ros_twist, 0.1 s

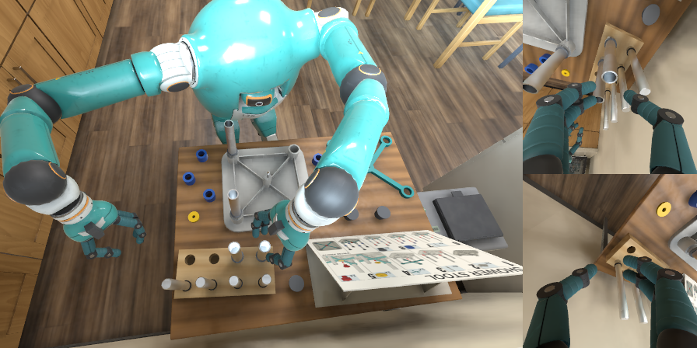R 460 -476 205, 30 11 -95, -35 94 0, 36, tips 0 -27 145, 12 27 147, -12 27 147. L 591 -182 260, -1 -36 -93, 100 -2 0, 38, tips 0 28 145, 12 -27 147, -12 -27 146. Base. Camera 667 -247 787, -40 20 -89, 39 92 4

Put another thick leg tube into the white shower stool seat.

right_twist: {linear: {x: 0.000, y: 0.000, z: 0.000}, angular: {x: 0.00, y: 0.00, z: 0.00}}
right_gripper: {position: 0.037}
right_thumb: {thumb_x: 0.000, thumb_y: 0.000, thumb_z: 0.000}
right_index: {index_x: 0.000, index_y: 0.000, index_z: 0.000}
right_middle: {middle_x: 0.000, middle_y: 0.000, middle_z: 0.000}
left_twist: {linear: {x: 0.000, y: 0.004, z: -0.013}, angular: {x: 0.00, y: 0.05, z: 0.05}}
left_gripper: {position: 0.039}
left_thumb: {thumb_x: 0.000, thumb_y: 0.000, thumb_z: 0.000}
left_index: {index_x: 0.000, index_y: 0.000, index_z: 0.000}
left_middle: {middle_x: 0.000, middle_y: 0.000, middle_z: 0.000}
cmd_vel: {linear: {x: 0.000, y: 0.000}, angular: {z: 0.00}}
